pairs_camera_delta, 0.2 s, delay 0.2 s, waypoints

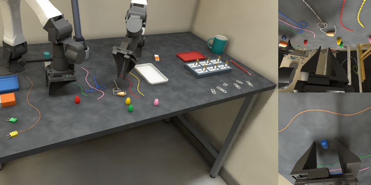R -357 -16 935, -18 82 54, -44 -56 70, 58. L -71 -69 962, -36 93 -8, 90 33 -28, 23. Camera 582, 12 -81 -57

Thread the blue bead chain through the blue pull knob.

R: position x=+0 y=+0 z=+0 rotation rx=+0.0 ry=+0.1 rz=+0.2 | L: position x=+0 y=+0 z=+0 rotation rx=+0.0 ry=+0.1 rz=+0.0
